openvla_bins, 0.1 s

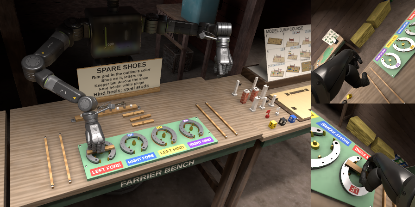R -252 214 1179, -6 82 57, 41 54 -73, 0, tips 17 37 104, 20 50 104, 7 44 73, -10 40 65, -22 39 59. L 302 -137 1278, -8 81 58, -7 -59 81, 19, tips 17 -23 106, 17 -71 108, 6 -44 74, -10 -40 66, -22 -39 59. Base. Camera 920, 7 -81 -59

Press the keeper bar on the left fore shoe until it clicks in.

129 125 125 128 128 128 0 128 128 128 128 128 128 128 128 128 128 128 127 128 128 127 128 128 128 128 128 128 50 128 128 128 128 128 128 128 128 128 128 128 128 128 128 128 128 128 128
